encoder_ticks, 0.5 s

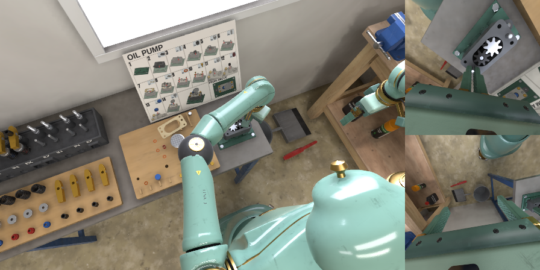R joints 59 93 -39 135 141 -120 84, 309 -381 236, 0 0 -100, 0 100 0, 110. L joints 89 -10 -98 60 115 -96 39, 488 -98 81, 1 0 -100, 87 49 1, 7. Torso joints 326. Base. Camera 189 211 953, 33 -13 -94, -38 -93 0
2715,3108,1603,3579,3652,682,3003,110,3063,1937,935,2731,3355,954,2493,7,326,0,0,2048

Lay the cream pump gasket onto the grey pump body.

2715,3108,1603,3579,3652,682,3003,110,3062,1937,935,2732,3354,954,2493,22,326,0,0,2048
